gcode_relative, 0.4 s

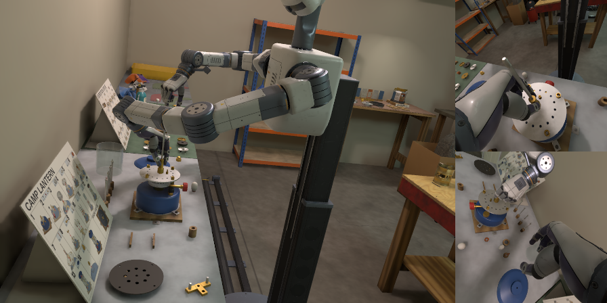R 445 -274 1133, 0 0 -100, 71 71 0, 27, tips 15 18 124, 15 76 125, 6 44 75, -10 40 67, -21 39 60. L 476 2 1002, -22 26 -94, 73 68 2, 2, tips 18 -35 124, 19 -59 125, 6 -45 63, -10 -43 56, -22 -42 51. Base. Camera 513 1325 1538, -19 -92 -33, -98 14 15

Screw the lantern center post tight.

T1 G91 G1 X0.0 Y0.0 Z0.0 A0.0 B0.0 C0.0 S27.4
T2 G91 G1 X-0.3 Y0.0 Z0.9 A-0.1 B0.6 C-17.4 S0.0
